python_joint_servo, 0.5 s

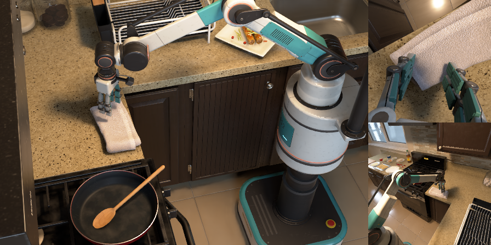R joints 10 54 117 -3 88 27, 808 -144 1001, 2 -5 -100, 60 80 -3, 60. Torso joints 182. Camera 892 1272 2446, -17 -65 -74, -97 25 1
arm.servo_j([0.168, 0.947, 2.050, -0.050, 1.535, 0.477])
arm.gripper.move(0.060)
torso.move(0.182)

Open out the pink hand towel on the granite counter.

arm.servo_j([0.221, 0.996, 2.003, -0.015, 1.557, -0.168])
arm.gripper.move(0.056)
